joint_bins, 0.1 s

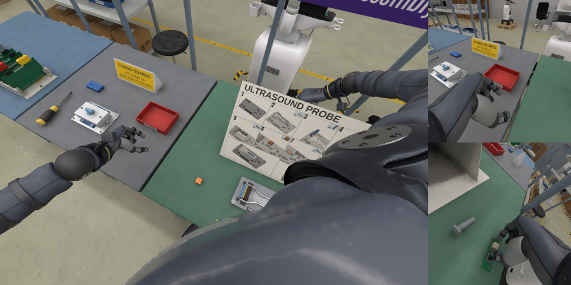R joints 30 81 -74 58 159 -48 -105, 377 -609 22, 0 0 -100, 77 64 0, 11, tips 15 28 125, 15 65 126, 6 44 75, -10 40 66, -21 39 59. L joints 55 47 -85 114 29 -38 91, 485 43 125, -7 -57 -82, -99 11 0, 24, tips 15 -20 125, 15 -74 125, 6 -43 74, -10 -40 66, -22 -39 60. Torso joints 833. Base. Head -28 61. Camera 108 -31 666, 42 -23 -88, -47 -88 0

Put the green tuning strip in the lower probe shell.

128 127 128 127 128 128 127 29 128 128 128 128 128 128 128 128 128 128 128 128 128 128 128 128 128 128 128 128 128 128 63 128 128 128 128 128 128 128 128 128 128 128 128 128 128 128 128 128 128 128 128 128
